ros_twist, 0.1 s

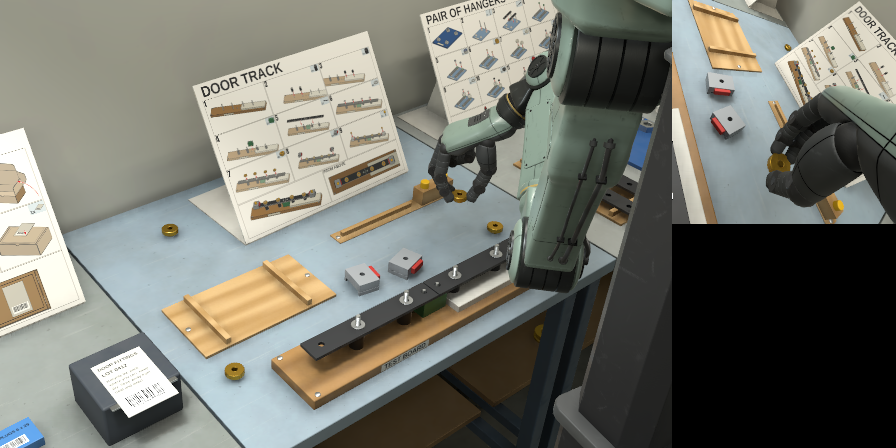R 517 -185 973, 0 0 -100, 64 77 0, 19, tips 20 36 148, 31 74 150, 8 74 149, -13 51 67. Base. Camera -514 663 1812, 71 -41 -57, -48 -88 4

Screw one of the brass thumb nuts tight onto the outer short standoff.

twist: {linear: {x: 0.000, y: 0.000, z: 0.000}, angular: {x: 0.00, y: 0.00, z: 0.00}}
gripper: {position: 0.005}
thumb: {thumb_x: 0.000, thumb_y: 0.000, thumb_z: 0.000}
index: {index_x: 0.000, index_y: 0.000, index_z: 0.000}
middle: {middle_x: 0.000, middle_y: 0.000, middle_z: 0.000}
ring: {ring_x: 0.000, ring_y: 0.000, ring_z: 0.000}
cmd_vel: {linear: {x: -0.080, y: 0.000}, angular: {z: 0.00}}
